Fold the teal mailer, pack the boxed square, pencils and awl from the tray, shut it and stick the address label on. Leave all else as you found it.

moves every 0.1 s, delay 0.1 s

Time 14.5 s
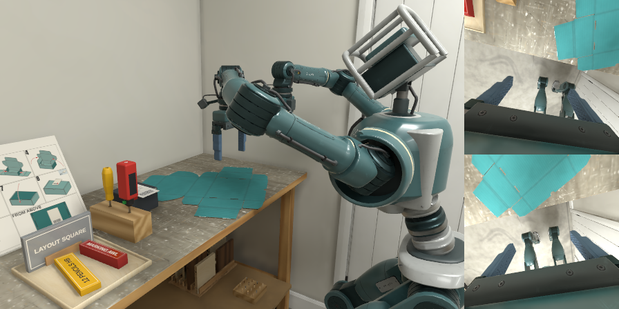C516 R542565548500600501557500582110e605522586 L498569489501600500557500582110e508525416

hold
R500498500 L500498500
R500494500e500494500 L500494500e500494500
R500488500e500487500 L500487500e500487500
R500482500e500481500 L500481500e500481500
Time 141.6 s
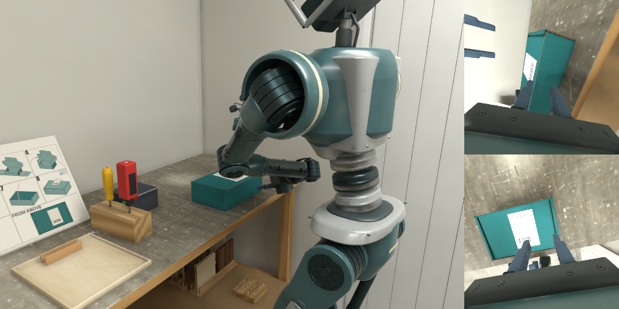C516 R510586574486599510559500581045e590536585 L522610546425538555530593477035e499570482

hold
hold
hold
hold
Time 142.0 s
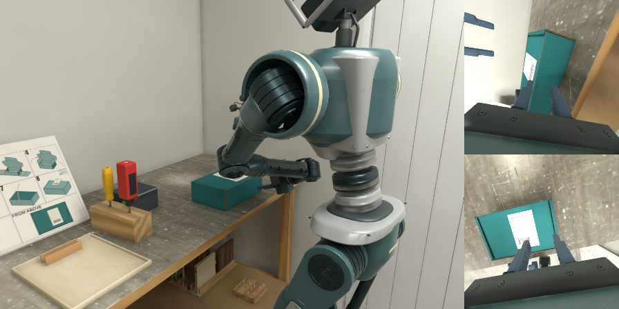C516 R510586574486599510559500581045e590535585 L522610546425538555530593477035e499570482

hold
hold
hold
hold
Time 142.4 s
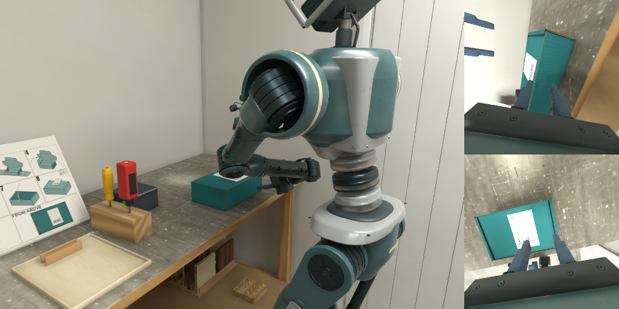C516 R510586574486599510559500581045e590535585 L522610546425538555530593478035e499570482

done
